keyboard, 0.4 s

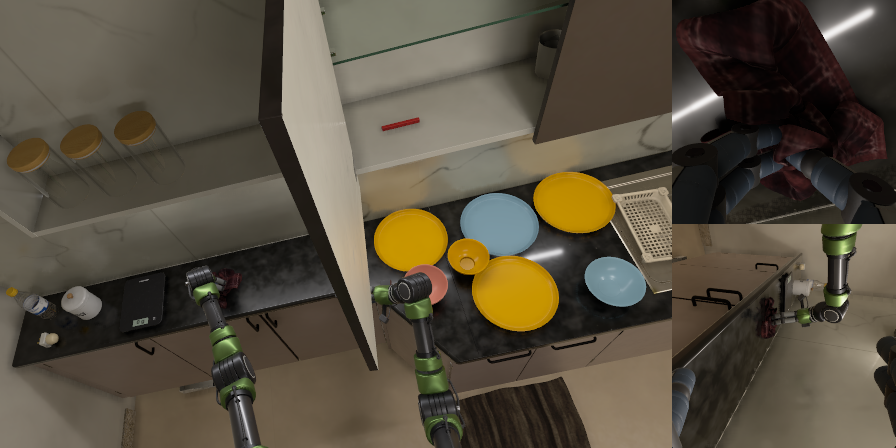R -186 1284 562, -97 23 12, -25 -96 -15, 126, tips 0 -75 146, 12 74 147, -12 74 147. L -708 1439 724, 11 96 25, -91 0 42, 0, tips 0 7 145, 12 -8 145, -12 -6 147. Base. Camera 1474, -15 83 54, 98 18 0

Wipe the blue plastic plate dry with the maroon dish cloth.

L> z35 thumb 0 51 17 index 0 -43 11 middle 0 -46 12
